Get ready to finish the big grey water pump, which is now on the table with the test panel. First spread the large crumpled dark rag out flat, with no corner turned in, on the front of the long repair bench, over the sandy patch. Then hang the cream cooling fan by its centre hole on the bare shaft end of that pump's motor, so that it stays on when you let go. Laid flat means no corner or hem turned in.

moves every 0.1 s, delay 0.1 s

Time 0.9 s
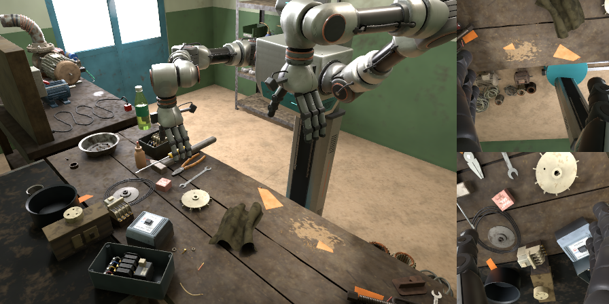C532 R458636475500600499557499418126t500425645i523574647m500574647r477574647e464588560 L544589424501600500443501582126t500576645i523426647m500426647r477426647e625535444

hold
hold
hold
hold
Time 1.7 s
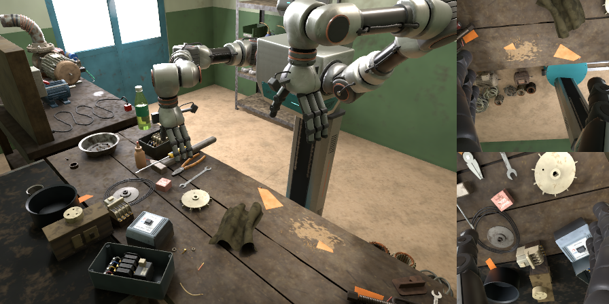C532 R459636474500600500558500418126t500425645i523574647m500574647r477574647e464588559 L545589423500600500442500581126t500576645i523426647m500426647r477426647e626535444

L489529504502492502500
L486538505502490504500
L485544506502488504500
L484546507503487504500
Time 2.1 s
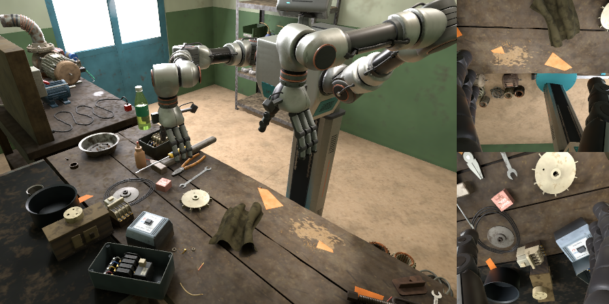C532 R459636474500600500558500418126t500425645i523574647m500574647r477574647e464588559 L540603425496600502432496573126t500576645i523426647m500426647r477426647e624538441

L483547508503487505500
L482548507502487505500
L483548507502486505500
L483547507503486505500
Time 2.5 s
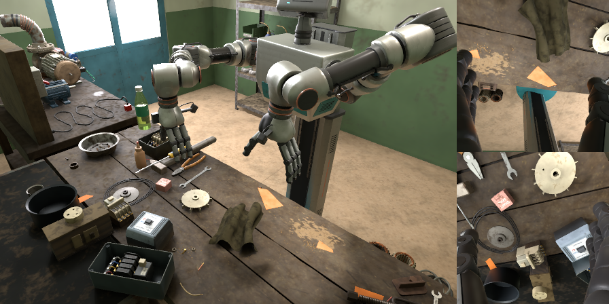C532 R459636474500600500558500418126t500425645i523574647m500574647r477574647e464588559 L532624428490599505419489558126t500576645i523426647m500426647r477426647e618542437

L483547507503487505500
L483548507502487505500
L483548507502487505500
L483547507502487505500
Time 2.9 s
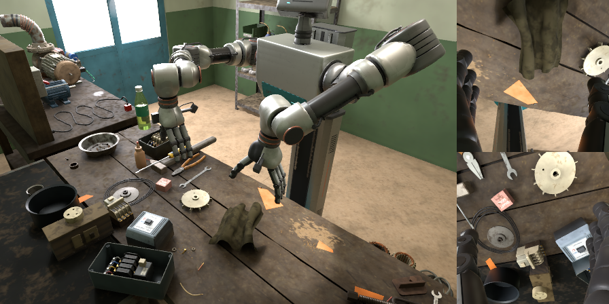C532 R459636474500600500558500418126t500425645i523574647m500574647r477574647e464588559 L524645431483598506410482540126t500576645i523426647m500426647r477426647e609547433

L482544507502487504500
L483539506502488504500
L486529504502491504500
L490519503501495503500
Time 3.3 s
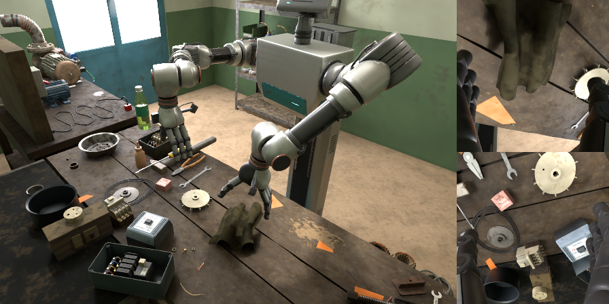C532 R459636474500600500558500418126t500425645i523574647m500574647r477574647e464588559 L517663434477597505405476522126t500576645i523426647m500426647r477426647e597554430

L495509501
L499502500500499501500
hold
hold
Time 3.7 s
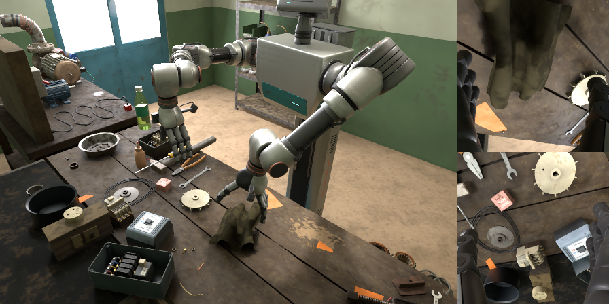C532 R459636474500600500558500418126t500425645i523574647m500574647r477574647e464588559 L515666434474597505405474519126t500576645i523426647m500426647r477426647e594557429

L496506501
L493512502
L490517503
L487519503499499499500
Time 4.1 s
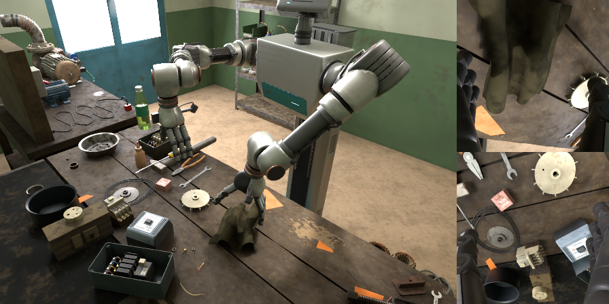C532 R459636474500600500558500418126t500425645i523574647m500574647r477574647e464588559 L513670435474596505405474519126t500576645i523426647m500426647r477426647e591558429

L486520503
L487519503500500500500
L489515502
L492511501
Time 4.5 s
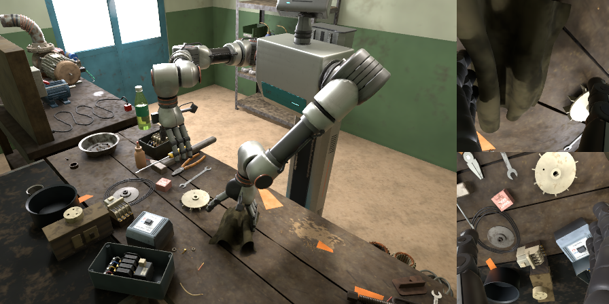C532 R459636474500600500558500418126t500425645i523574647m500574647r477574647e464588559 L507678436475597505405475518126t500576645i523426647m500426647r477426647e582563430

L496506501
L499502501
hold
L500500500
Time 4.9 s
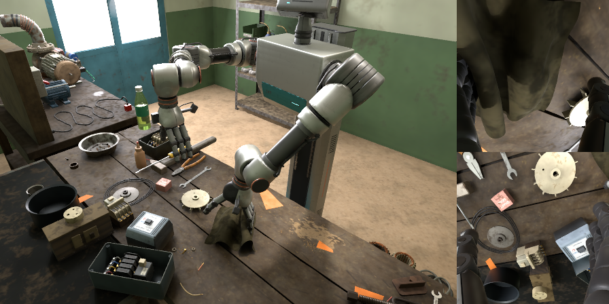C532 R459636474500600500558500418126t500425645i523574647m500574647r477574647e464588559 L506681437475597505405475518126t500576645i523426647m500426647r477426647e579566430

hold
L500501500
L499502500
L499503500
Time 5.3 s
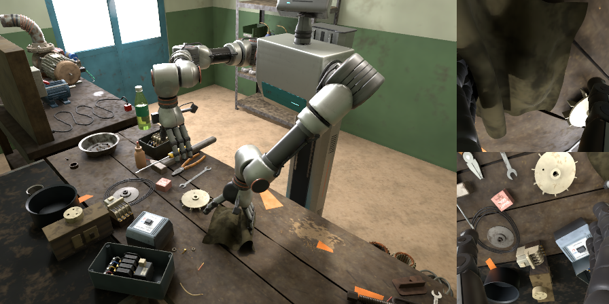C532 R459636474500600500558500418126t500425645i523574647m500574647r477574647e464588559 L506681437475597505405475518126t500576645i523426647m500426647r477426647e579566430

L499503500
L503503500500501500500
L510503500500503500500
L519502500500505500500
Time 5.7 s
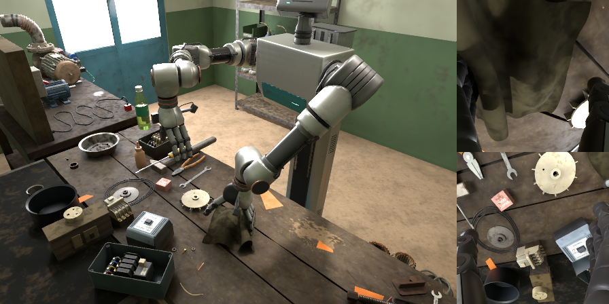C532 R459636474500600500558500418126t500425645i523574647m500574647r477574647e464588559 L506682437475597505405475519126t500576645i523426647m500426647r477426647e579567430

L527502499500507500500
L534503499500509500500
L539504499500511500500
L542506499500511500500
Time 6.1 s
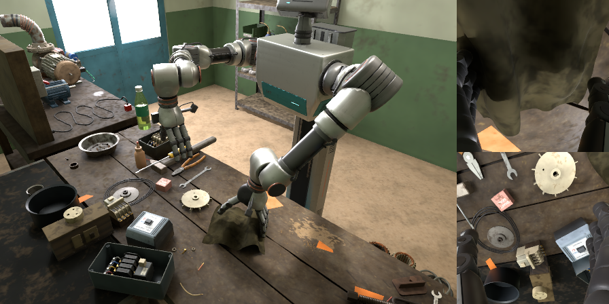C532 R459636474500600500558500418126t500425645i523574647m500574647r477574647e464588559 L519683437476597507408475531126t500576645i523426647m500426647r477427647e588566427

L542509499501511500500
L542510498501511501500
L544511497501512501500r500497499
L544512495501512502500r500496499
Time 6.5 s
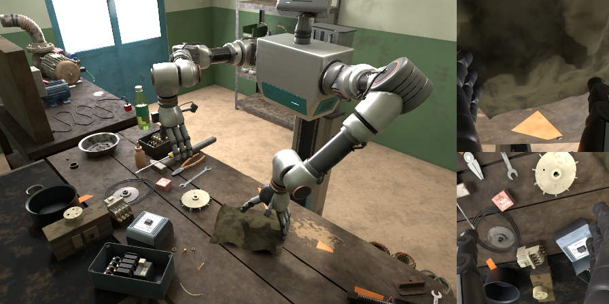C532 R459635475500600499558499418126t500425645i523574647m500574647r477574647e464588559 L536683436479597511414476546126t500576645i523426647m500427647r477430648e604567424

L544513493502512502500r500494498
L545514491502512502500r500492498
L545514489503512503500m500498499r500491497
L544514487503511504500r500490496
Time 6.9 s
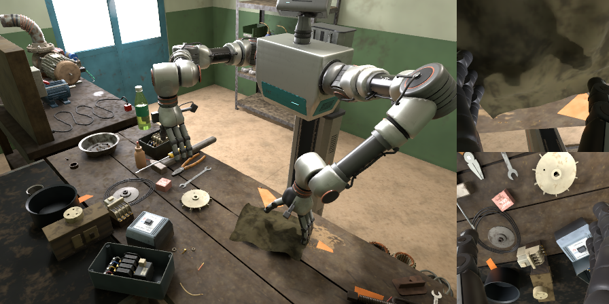C532 R459635475500600499558499418126t500425645i523574647m500574647r477574647e464588559 L554683433483598513423479561126t500576645i523426647m500427647r477431648e623570423

L543514484503510504500r500490496
L538514483504507504500r500491497
L531514482505504504500
L524514484505501503500r500498499
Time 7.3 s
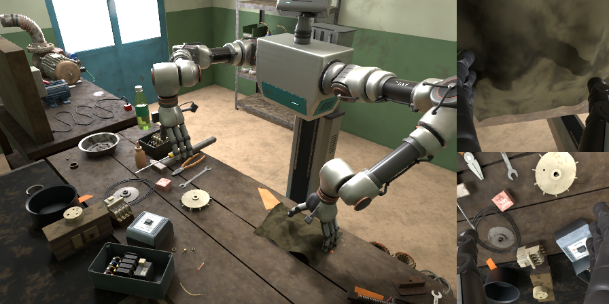C532 R459635475500600499558499418126t500425645i523574647m500574647r477574647e464588559 L570684427484598514432479570126t500576645i523428647m500426646r477421645e644578427

L518514487i500497499r500501500
L512513492i500496499m500499500r500502501
L507513496r500502501
Lr500503501
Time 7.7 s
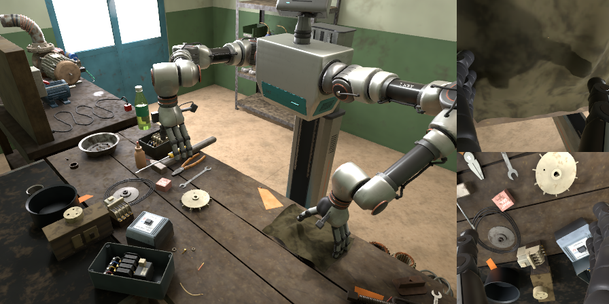C532 R459635475500600499558499418126t500425645i523574647m500574647r477574647e464588559 L576684422484598513433480571126t500576645i523427647m500426646r477422645e652581430

Lr500503501
Lr500503501e507514501
Lr500504502
Lm500498500r500504502
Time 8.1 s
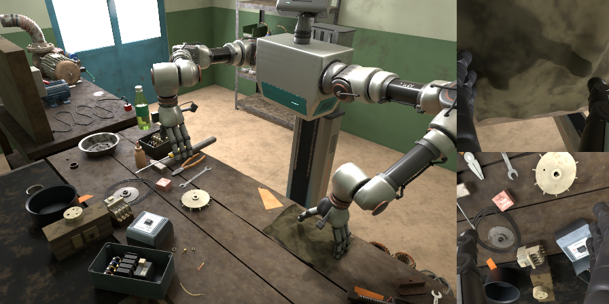C532 R459635475500600499558500418126t500425645i523574647m500574647r477574647e464588559 L576684422485598513433480571126t500576645i523425646m500426646r477423645e652581429

R501503497500503500500t500503501i500499500m500499500r500499500 L503510499r500505502
R503505496500508500500t500510504i500495502m500495502r500495502 L503505498
R506509494500515500500t500504502i500498501m500498501r500498501 L502496498r500506502
R508512494499522499500t500510503i500494502m500494502r500494502 L501486499r500505502
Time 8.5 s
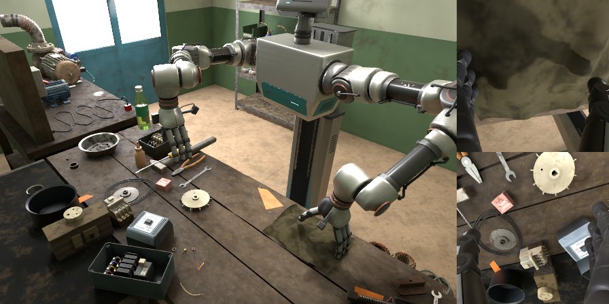C532 R460637474500600499550499413124t500429647i523571648m500571648r477571648e464588559 L577683422485598515433479571126t500576645i523425646m500425646r477425646e652580430

R509515495499528499500t500516503i500492502m500492502r500492502 L500473500502500503500i500501500m500501500r500502501
R510517495498532499500t500519504i500491503m500491503r500491503 L500463501498501502500r500498499
R511519495498534499500t500492497i500505498m500505498r500505498e501507497 L500458502495501502500
R511519494499535499500t500485495e502508498 L500457503493502503500m500501500r500498499e505462519
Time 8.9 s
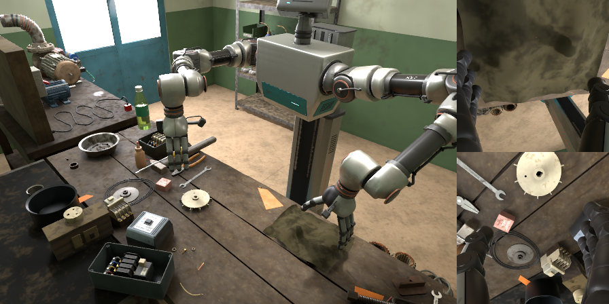C532 R464644471501600497508497400102t500444650i523564650m500564650r477564650e464592558 L577670422482597514434477571126t500576645i523426646m500425646r477428647e654571433

R511518493499535498500e502511497 L500456503493503503500e507461521
R511518493498534498500e502510497 L500455503492503502500e509464523
R511520494499534498500i500501499m500501499r500501499 L500456505492502502500e511471526
R511519494499535498500 L500456505492502503500e512474527
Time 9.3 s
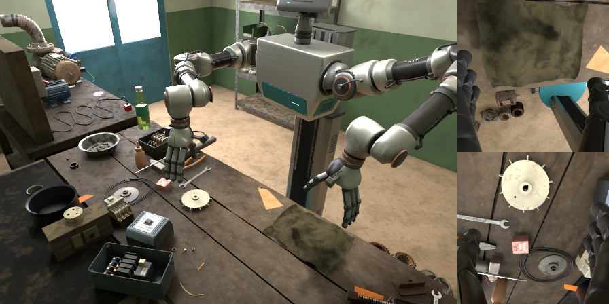C532 R469652468501600495457496410126t500428646i523572647m500572647r477572647e465596557 L577651423478598503437484576126t500576645i523426646m500426647r477427646e658555443

R511519494499535498500 L500458504492503503500e512478526
R511519494499534498500 L500460503493503502500e511482525
R510518494499532498500 L500465502494502502500e509486522
R508515494499529498500 L500472502495501502500e508490518
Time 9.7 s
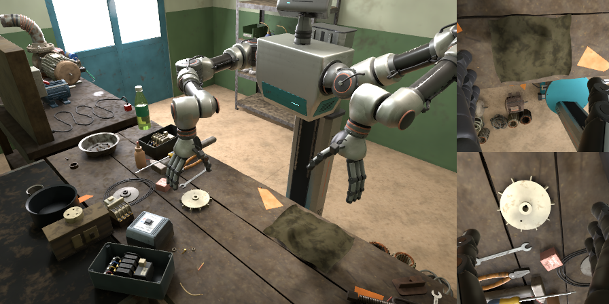C532 R474660465502600494417498444126t500427645i523572646m500572647r477572647e467601555 L577632425474596492440491580126t500576645i523426646m500426647r477427646e663544455

R507512496499523498500 L500479502496501501500
R505509497499515498500 L500486501
R503505498499508499500 L500492500499501500500
R501502499500503500500
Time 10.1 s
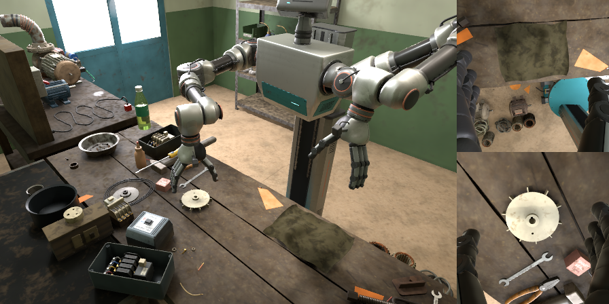C532 R476665464502600492404500472126t500427645i523572646m500572646r477572646e468605554 L577624425473595487442494581126t500576645i523426646m500426647r477427646e666541461

hold
hold
R500501500
R500505501502500500500
R500510502505500501500
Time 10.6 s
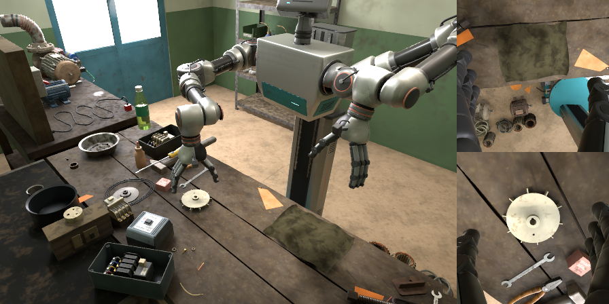C532 R476665464502600492404500473126t500427645i523572646m500572646r477572646e469605554 L577623425473595487442494581126t500576645i523426646m500426647r477427646e666541461

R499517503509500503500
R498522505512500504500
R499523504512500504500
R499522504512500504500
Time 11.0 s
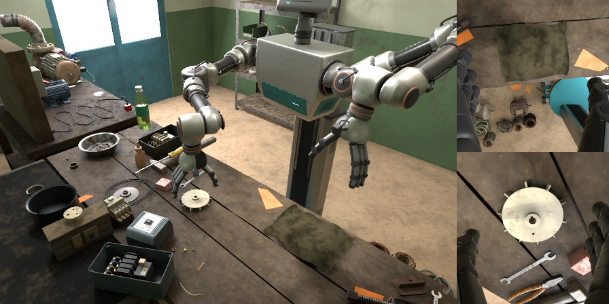C532 R476672465499600504404500473126t500427645i523572646m500572646r477572646e475607549 L577623425473595487442494581126t500576645i523426646m500426647r477427646e666541461

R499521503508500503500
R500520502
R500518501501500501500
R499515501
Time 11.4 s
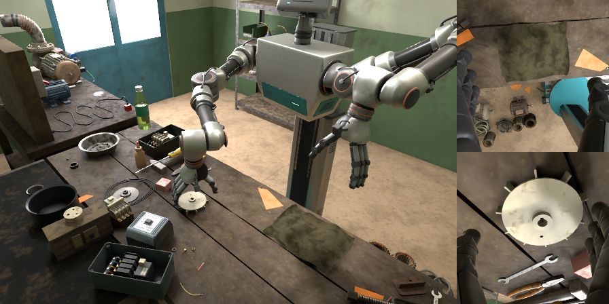C532 R475681467496599516404500473126t500427645i523572646m500572646r477572646e483612543 L577624425473595487442494581126t500576645i523426646m500426647r477427646e666541461

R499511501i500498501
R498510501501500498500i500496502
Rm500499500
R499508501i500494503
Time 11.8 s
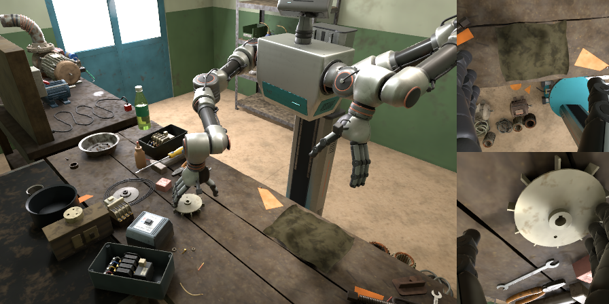C532 R476683467492599515404497473126t500427645i523575645m500572646r477572646e484613543 L577623426473595487442494581126t500576645i523426646m500426647r477427646e666541461

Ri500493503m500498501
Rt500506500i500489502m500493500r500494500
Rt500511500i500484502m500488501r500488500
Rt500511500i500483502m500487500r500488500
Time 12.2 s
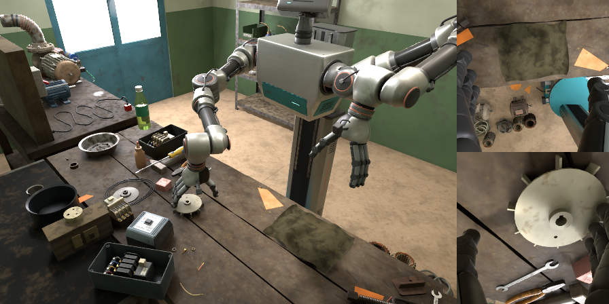C532 R476684467492599514404496473126t500428645i523575644m500571646r477570647e483613543 L577623426473595487442494581126t500576645i523426646m500426647r477427646e666541461

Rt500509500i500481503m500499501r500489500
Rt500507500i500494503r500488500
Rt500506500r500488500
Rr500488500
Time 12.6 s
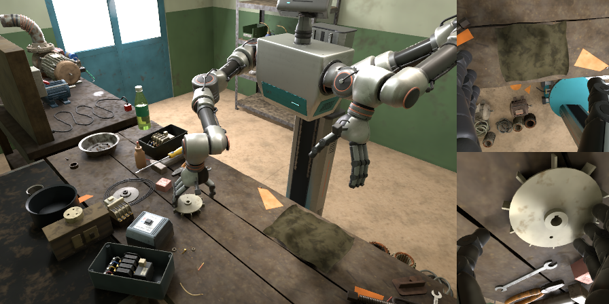C532 R475684467492599515404496473109t500440645i523571643m500567646r477557647e483613543 L577623426473595487442494581126t500576645i523426646m500426647r477427646e666541461

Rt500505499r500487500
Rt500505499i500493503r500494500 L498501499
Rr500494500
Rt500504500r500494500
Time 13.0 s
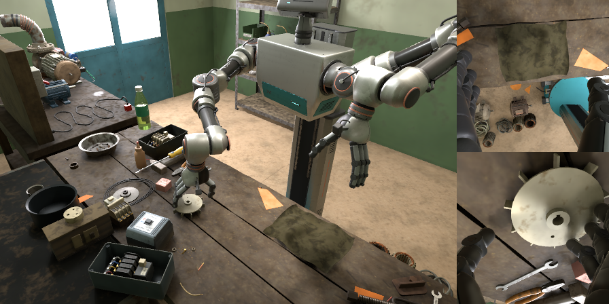C532 R475684467492599515404496473105t500446645i523573644m500568646r477548646e484613543 L577623426473595487442494581126t500576645i523426646m500426647r477427646e666541461

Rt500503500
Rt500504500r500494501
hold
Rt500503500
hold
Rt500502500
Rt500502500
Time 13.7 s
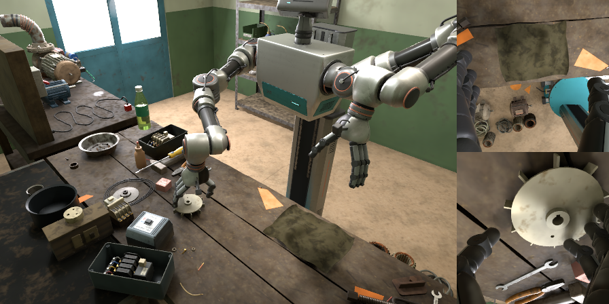C532 R475684467492599515404496473098t500452645i523572644m500568647r477545646e484613542 L577623426473595487442494581126t500576645i523426646m500426647r477427646e666541461

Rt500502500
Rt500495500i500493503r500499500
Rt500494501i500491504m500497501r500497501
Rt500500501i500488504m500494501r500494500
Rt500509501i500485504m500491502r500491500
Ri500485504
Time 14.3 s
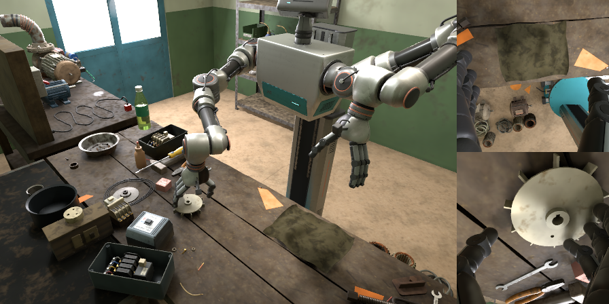C532 R475684467492599515404496473099t500450645i523572644m500567647r477544646e484613542 L577623426473595487442494581126t500576645i523426646m500426647r477427646e666541461

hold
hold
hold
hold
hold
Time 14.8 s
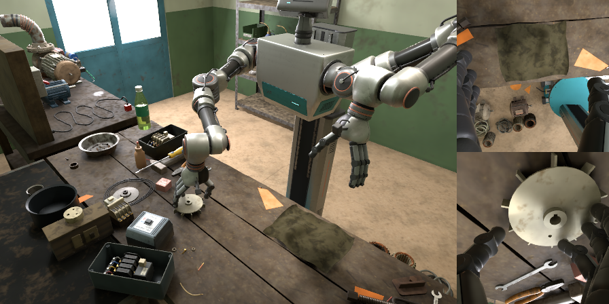C532 R475683467492599515404496473089t500458646i523570645m500565647r477538646e484613543 L577623426473595487442494581126t500576645i523426646m500426647r477427646e666541461

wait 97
R501500502
R500492501t500493501i500491504m500498501r500507502
R496484496502503496500t500482501i500499502m500505500r500523502
R492478490501506498500t500470499i500507500m500511499r500529501
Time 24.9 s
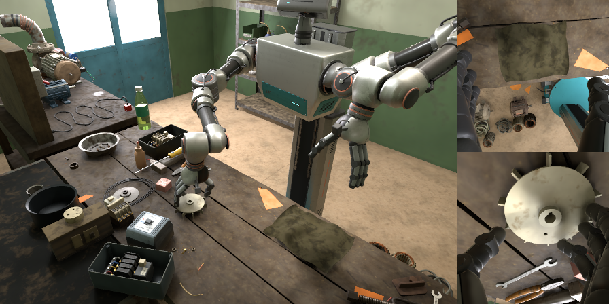C532 R475682467493599515404498473085t500458646i523563647m500561648r477538647e483612543 L576624425473595487442494581126t500576645i523426646m500426647r477427646e666541461

R490481488500507499500i500509499r500522499
R492488491500505499500t500483498m500505499r500516498
R495495495500503500500t500491498
hold
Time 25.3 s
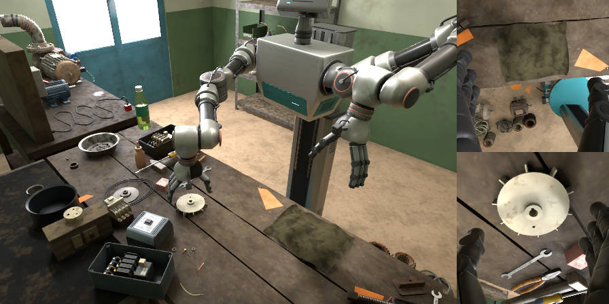C532 R471674463497599516402500481123t500431646i523571647m500572647r477567648e493608536 L577623425473595487442494581126t500576645i523426646m500426647r477427646e666541461

Rt500498499
hold
R499500500
R497500502 B500500503
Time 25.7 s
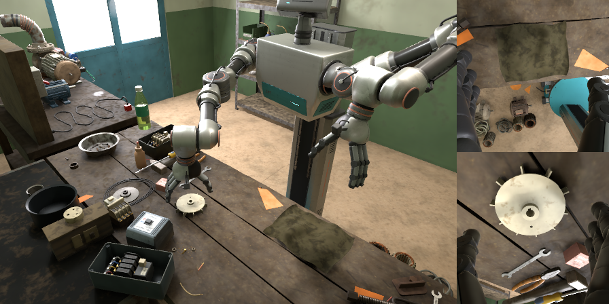C532 R471674462497599516402500483126t500427645i523572647m500572647r477572647e494608535 L576623425473595487442494581126t500576645i523426646m500426647r477427646e666541461

R494500506500501500500 B500500507
R490500510500503500500 B500500511
R488500513500504500500 B500500515
R487501515500504500500 B500500518
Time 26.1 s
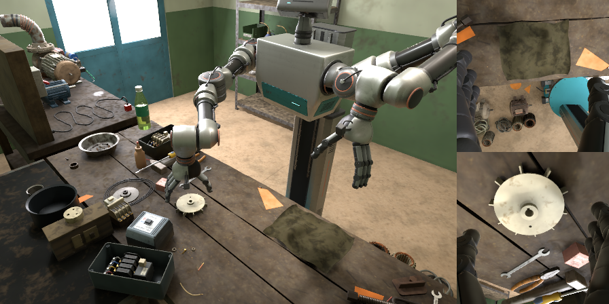C532 R470674462497599516402500483126t500427645i523572647m500572647r477572647e489608537 L579623425473595487441494580126t500576645i523426646m500426647r477427646e668541463

R486501516501503499500 B500500519
R485500515501503499500e479497515 B500500519
R487500514500504500500 B500500517
R489500512500503500500 B500500514
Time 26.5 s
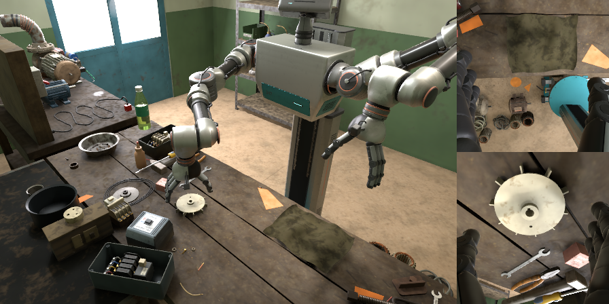C532 R471674462497599517402500482126t500427645i523572647m500572647r477572647e481608538 L588624425474595485436494577126t500576645i523426646m500426647r477427646e674541468

R491500509500502500500 B500500511
R495500505 B500500506
hold
hold
